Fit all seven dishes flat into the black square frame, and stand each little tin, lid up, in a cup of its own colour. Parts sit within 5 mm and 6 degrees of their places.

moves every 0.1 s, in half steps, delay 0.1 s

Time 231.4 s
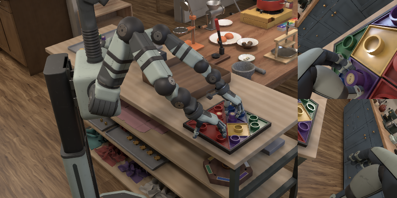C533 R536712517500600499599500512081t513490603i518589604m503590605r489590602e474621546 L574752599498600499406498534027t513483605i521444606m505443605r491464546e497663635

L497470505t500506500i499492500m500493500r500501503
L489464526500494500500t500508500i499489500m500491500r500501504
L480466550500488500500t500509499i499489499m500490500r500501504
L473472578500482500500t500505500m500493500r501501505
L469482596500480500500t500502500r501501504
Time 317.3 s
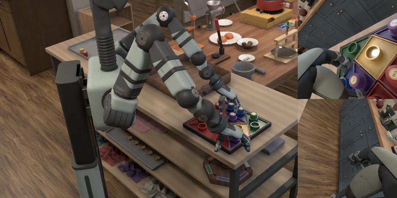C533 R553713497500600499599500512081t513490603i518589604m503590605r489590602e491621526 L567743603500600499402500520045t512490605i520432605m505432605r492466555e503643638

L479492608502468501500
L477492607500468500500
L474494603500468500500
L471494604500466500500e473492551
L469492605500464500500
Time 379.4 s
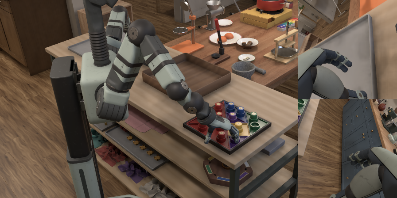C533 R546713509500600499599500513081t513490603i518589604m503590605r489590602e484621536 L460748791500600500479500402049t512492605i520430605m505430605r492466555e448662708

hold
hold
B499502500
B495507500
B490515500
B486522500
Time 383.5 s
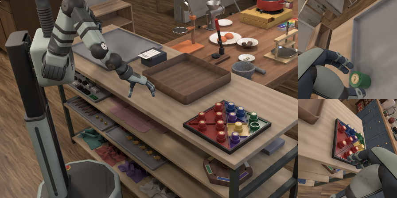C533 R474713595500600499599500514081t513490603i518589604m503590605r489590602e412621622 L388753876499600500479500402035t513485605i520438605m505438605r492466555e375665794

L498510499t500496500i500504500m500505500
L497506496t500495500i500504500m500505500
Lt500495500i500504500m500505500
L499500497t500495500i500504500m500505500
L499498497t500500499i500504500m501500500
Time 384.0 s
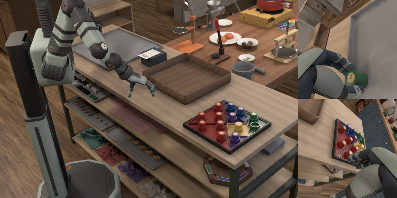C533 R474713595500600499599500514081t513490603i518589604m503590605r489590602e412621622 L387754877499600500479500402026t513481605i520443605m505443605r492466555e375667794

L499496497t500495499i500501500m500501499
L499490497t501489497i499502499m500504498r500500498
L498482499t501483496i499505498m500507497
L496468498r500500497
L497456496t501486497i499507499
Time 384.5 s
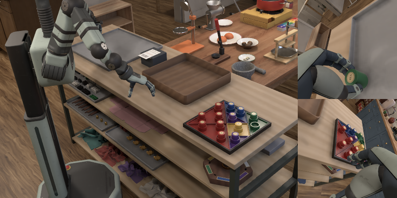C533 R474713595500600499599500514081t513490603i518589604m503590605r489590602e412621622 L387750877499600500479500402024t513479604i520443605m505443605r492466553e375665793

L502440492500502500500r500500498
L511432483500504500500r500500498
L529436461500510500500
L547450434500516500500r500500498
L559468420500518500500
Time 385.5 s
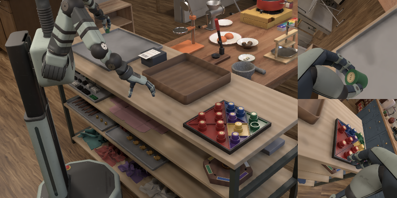C533 R474713595500600499599500514081t513490603i518589604m503590605r489590602e412621622 L413733843500600500453500412023t513479604i520443606m506443605r492465548e387638774

L561492412500520500500
L561492412500520500500
L561494410498522499500
L561494410498522499500
L558494413500520500500
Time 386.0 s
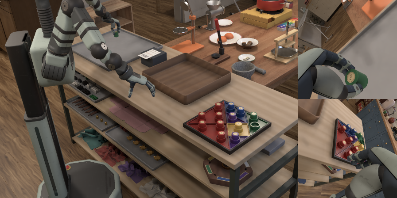C533 R474713595500600499599500514081t513490603i518589604m503590605r489590602e412621622 L430732819500600500436500423023t513479604i520443606m506443605r492464547e394631761

L559494411500520500500
L559496411500520500500
L558496413500520500500
L558496413498520499500
L557496410498522499500
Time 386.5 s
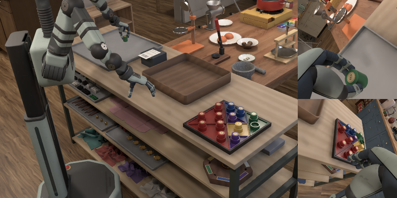C533 R474713595500600499599500514081t513490603i518589604m503590605r489590602e412621622 L446731795500600500423500437023t513479604i520443606m506443605r492464547e401627748

L558496408500522500500
L556496412500520500500
L557498410498520499500
L556498412499520497500
L556498412501520498500
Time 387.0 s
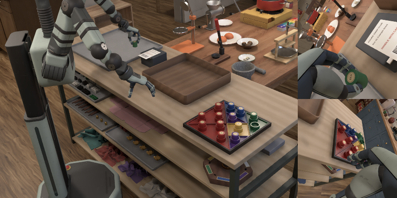C533 R474713594500600499599500514081t513490603i518589604m503590605r489590602e412621622 L462731770500600501412500453023t513479604i520443606m506443605r492464547e407627734

L554498411500520500500
L555500409498520499500
L554500411498520499500
L554498411500522500500
L552498410500522500500
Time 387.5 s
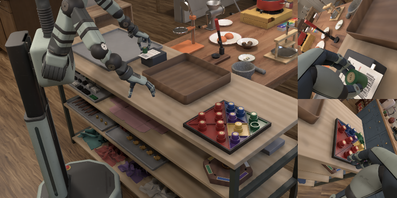C533 R474713594500600499599500514081t513490603i518589604m503590605r489590602e412621622 L478731745499600500404500471023t513479604i520443606m506443605r492464547e411630721

L553500408499520497500e516514481
L553502408499520497500e518516491
L552502412500520500500e520520497
L552504412500520500500e523524494
L552502410499520497500e526528497
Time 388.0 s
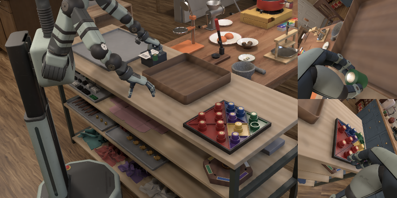C533 R474713594500600499599500514081t513490603i518589604m503590605r489590602e412621622 L491733723500600500401500488023t513479604i520443606m506443605r492464547e416634717

L551504409498520499500e529532492
L552504407500522500500e532538494
L551504409501522498500e535542489
L550504411499520497500e535548489
L549504413498520499500e534554481
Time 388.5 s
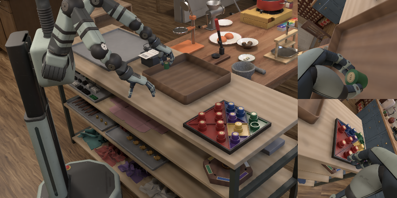C533 R474713594500600499599500514081t513490603i518589604m503590605r489590602e412621622 L506734697500600500400500508023t513479604i520443606m506443605r492464547e424644714

L542504422500518500500e531554482
L534504432500514500500e529554483
L525504450498510499500
L517504466499508497500
L508502484
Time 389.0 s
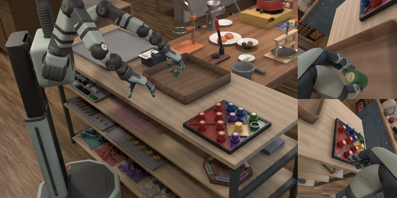C533 R474713594500600499599500514081t513490603i518589604m503590605r489590602e411621622 L515736679500600500402500521023t513479604i520443606m506443605r492464547e430656709

L500500496t502487497i500507498r500499499
hold
hold
hold
hold
L498498504
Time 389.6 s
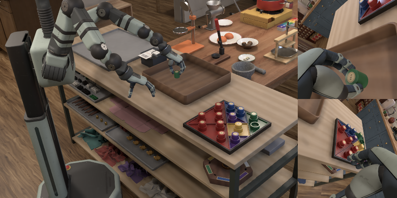C533 R474713594500600499599500514081t513490603i518589604m503590605r489590602e411621622 L516736679501600500402501521023t513479604i521443605m506444605r492463546e430657708

L496498507m499506499
hold
hold
hold
B500499500
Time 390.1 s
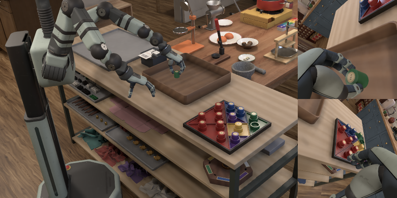C533 R474713594500600499599500514081t513490603i518589604m503590605r489590602e412621622 L516736680501600500402501521023t513479604i521443605m505444605r492463546e430656709

B503495500
B507489500
B511481500
B516474500
B520468501
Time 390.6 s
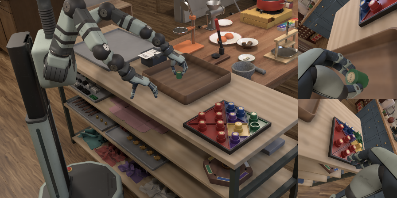C533 R479712588500600499599500514081t513490603i518589604m503590605r489590602e417621615 L521736674501600500402501521023t513479604i521443605m505444605r492463546e436657702

B524462501
B526456500
L498498499 B529451500
B532447501
B534445501
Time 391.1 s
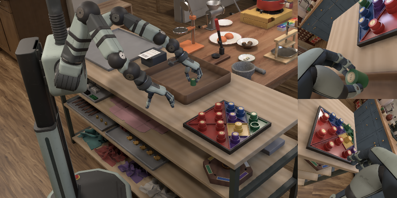C533 R498712566500600499599500514081t513490603i518589604m503590605r489590602e435621593 L539736651501600500402501521023t513479604i521443605m505444605r492463546e454657680

B535442500
B535441500
B536440501
L495496502500500500500 B537440501
B535443500
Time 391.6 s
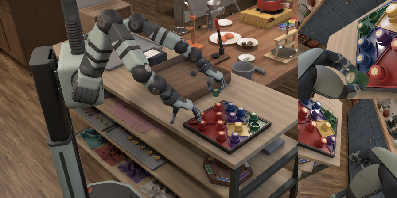C533 R525713533500600500599500514081t513490603i518589604m503590605r489590602e459621564 L566736619500600500402500520023t513479604i521443605m505444605r492463546e478656651

B534444500
B532446501
B530449501
B527455500
B524460500
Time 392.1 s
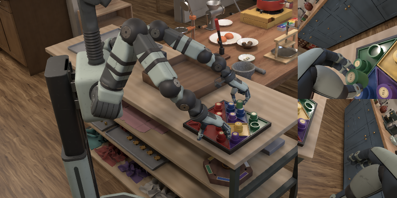C533 R545713508500600500599500514081t513490603i518589604m503590605r489590602e480621538 L586737594500600500402500520023t513479604i521443605m505444605r492463546e498656625

L495496506 B521466500
B517472501
B513479501
B509486500
B504493499
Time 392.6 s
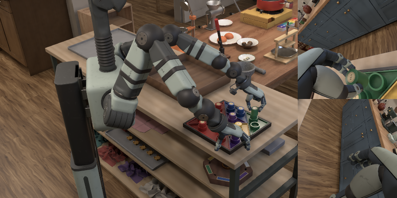C533 R554713497500600499599500514081t513490603i518589604m503590605r489590602e491621526 L595736583500600500402500520023t513479604i521443605m505444605r492463546e509656613

Lt501487497i498507498
hold
hold
hold
hold
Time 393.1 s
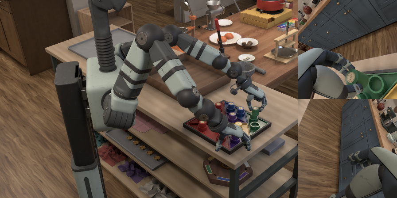C533 R554712498500600499599500514081t513490603i518589604m503590605r489590602e491621525 L595736584500600500402500520023t513479604i520443605m505444605r492463546e509656612

hold
hold
hold
hold
L497502501
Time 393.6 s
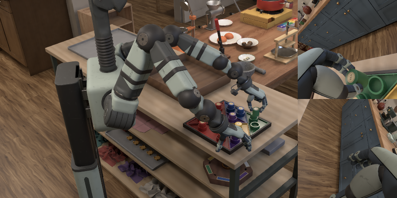C533 R554713498500600499599500514081t513490603i518589604m503590605r489590602e491621525 L595736584500600500402500520023t513479604i520443605m505444605r492463546e509656612

L499524502e511522510
L498544504499502497500e516532513
L497550505e514534507
L495540504
L496524503
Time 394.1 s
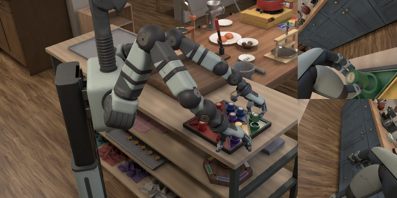C533 R554713498500600499599500514081t513490603i518589604m503590605r489590602e491621525 L595746584501600500402501521023t513479604i520443605m505444605r492463546e512662613

hold
Lt500487497
hold
hold
L497502501
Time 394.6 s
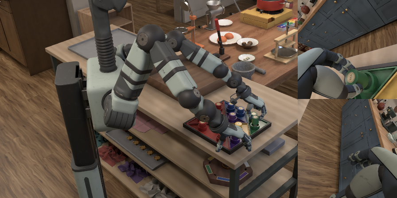C533 R554713498500600499599500514081t513490603i518589604m503590605r489590602e491621525 L595747584501600500402501521023t513479604i520443605m505444605r492463546e512663613

L496506498502500501500
L496510498
L497510501
L498510504
L498510504
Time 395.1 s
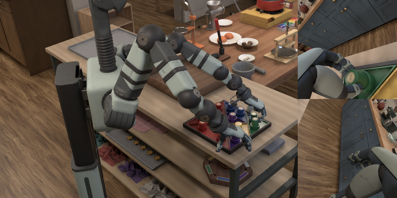C533 R554713497500600499599500514081t513490603i518589604m503590605r489590602e491621525 L595750584501600501402501521023t512479604i520443605m505444605r492463546e513665613

L496510503
L497510501
L497508501
hold
hold
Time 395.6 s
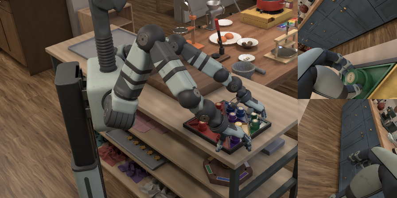C533 R554713497500600499599500514081t513490603i518589604m503590605r489590602e491621525 L595752583501600501402501521023t512479604i520443605m505444605r492463546e513667612

hold
L496500503t500492499i499505499m500504499
Lt500499500i500501500m500501500
L496498503t500501500i500499500m500499500
hold
L496496503i500499500m500499500
L497492501t500501500i500499500m500499500
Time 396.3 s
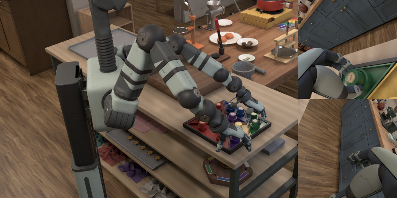C533 R554713498500600499599500514081t513490603i518589604m503590605r489590602e491621525 L595752584501600501402501521027t512481605i520442605m504442606r492463546e513667613

L497480501t500504500i500495500m500495500
L497466501t500508500i500492500m500491500r500502503
L496452503t500509500i500490500m500489500r500503505
L493440501t500509500i500490500m501490500r500502506
L481426502i500494500r500501505
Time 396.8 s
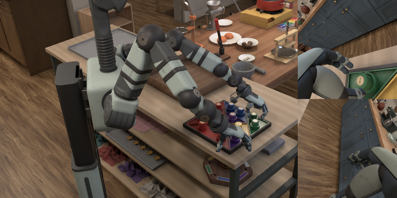C533 R554713498500600499599500514081t513490603i518589604m503590605r489590602e491621525 L595742584501600501402501521047t512490605i520431605m505431606r492466551e511660613

L465416502r500500504
L442426504
L421442504
L408464504r500500501
L401482505
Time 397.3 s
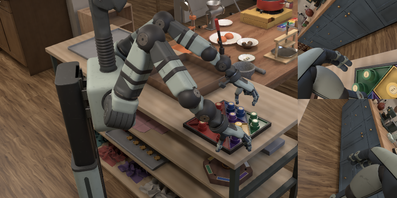C533 R554713498500600499599500514081t513490603i518589604m503590605r489590602e491621525 L575725585501600501402501521053t512494605i520428605m505428606r492466555e498639616

L401496505499500502500
L403502504
L419506505
L435508505
L463504501499502502500
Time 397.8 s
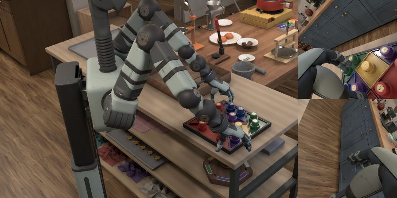C533 R554713498500600499599500514081t513490603i518589604m503590605r489590602e491621525 L555726586501600500402501521053t512494605i520428605m505428606r492466555e487628618

L487500503
hold
hold
hold
hold
hold
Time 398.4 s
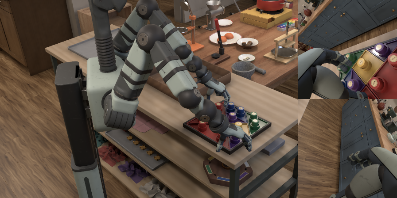C533 R554713498500600499599500514081t513490603i518589604m503590605r489590602e491621525 L554726586500600500402500521053t512494605i520428605m505428606r492466555e487628619

hold
hold
hold
hold
hold
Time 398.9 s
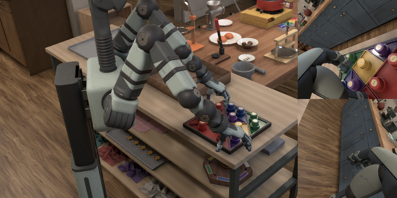C533 R554713498500600499599500514081t513490603i518589604m503590605r489590602e491621525 L554726586500600500402500521053t512494605i520428605m505428606r492466555e487628619

hold
hold
hold
hold
hold
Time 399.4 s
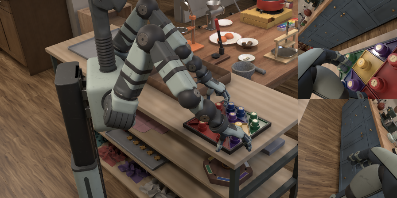C533 R554713498500600499599500514081t513490603i518589604m503590605r489590602e491621525 L554726586500600500402500521053t512494605i520428605m505428606r492466555e487628619

done
